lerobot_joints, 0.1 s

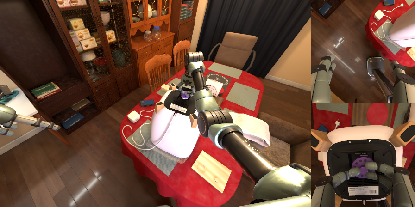R joints 57 3 57 0 -110 123, 675 -270 434, 6 -3 -100, -58 -81 -1, 9, tips 0 -14 129, 12 12 131, -12 12 131. L joints 20 92 130 98 -90 125, 405 365 591, 24 -7 -97, -10 -99 5, 126, tips 0 75 145, 12 -74 147, -12 -74 147. Torso joints 926. Base. Camera 136 -9 929, 69 -9 -71, -13 -99 0
{"right_j1.pos": 57.4, "right_j2.pos": 3.1, "right_j3.pos": 56.6, "right_j4.pos": 0.4, "right_j5.pos": -110.4, "right_j6.pos": 123.3, "right_grip.pos": 7, "right_thumb_x.pos": 0.0, "right_thumb_y.pos": -13.9, "right_thumb_z.pos": 129.1, "right_index_x.pos": 11.5, "right_index_y.pos": 11.6, "right_index_z.pos": 130.7, "right_middle_x.pos": -11.5, "right_middle_y.pos": 12.0, "right_middle_z.pos": 130.6, "left_j1.pos": 19.9, "left_j2.pos": 91.9, "left_j3.pos": 129.6, "left_j4.pos": 98.2, "left_j5.pos": -90.4, "left_j6.pos": 124.9, "left_grip.pos": 100, "left_thumb_x.pos": 0.0, "left_thumb_y.pos": 75.2, "left_thumb_z.pos": 145.4, "left_index_x.pos": 11.5, "left_index_y.pos": -74.1, "left_index_z.pos": 146.5, "left_middle_x.pos": -11.5, "left_middle_y.pos": -74.1, "left_middle_z.pos": 146.5, "t1.pos": 925.8, "forward.pos": 0.0, "left.pos": 0.0, "turn_left.pos": 0.0}

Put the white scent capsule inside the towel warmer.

{"right_j1.pos": 59.4, "right_j2.pos": 2.6, "right_j3.pos": 52.6, "right_j4.pos": 0.1, "right_j5.pos": -109.5, "right_j6.pos": 123.5, "right_grip.pos": 0, "right_thumb_x.pos": 0.0, "right_thumb_y.pos": -8.7, "right_thumb_z.pos": 126.9, "right_index_x.pos": 11.5, "right_index_y.pos": 5.9, "right_index_z.pos": 127.6, "right_middle_x.pos": -11.5, "right_middle_y.pos": 5.2, "right_middle_z.pos": 126.6, "left_j1.pos": 20.1, "left_j2.pos": 91.5, "left_j3.pos": 129.7, "left_j4.pos": 98.1, "left_j5.pos": -90.8, "left_j6.pos": 125.0, "left_grip.pos": 100, "left_thumb_x.pos": 0.0, "left_thumb_y.pos": 75.2, "left_thumb_z.pos": 145.4, "left_index_x.pos": 11.5, "left_index_y.pos": -74.1, "left_index_z.pos": 146.5, "left_middle_x.pos": -11.5, "left_middle_y.pos": -74.1, "left_middle_z.pos": 146.5, "t1.pos": 925.8, "forward.pos": -0.1, "left.pos": 0.1, "turn_left.pos": 0.0}
